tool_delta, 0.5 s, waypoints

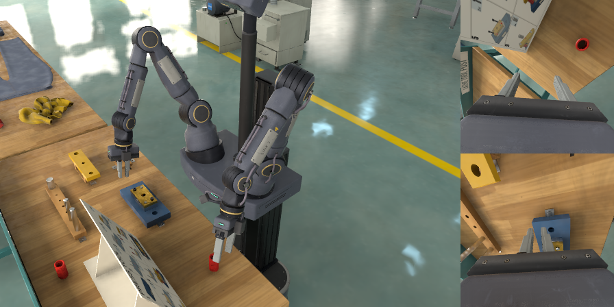R -406 994 1247, -9 97 -20, 85 18 49, 15. L -5 906 778, -17 91 -39, 41 42 81, 70. Base. Camera 1087, 1 58 81, 100 -2 0

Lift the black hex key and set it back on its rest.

R579517512517486491500 L500500500 B500500500
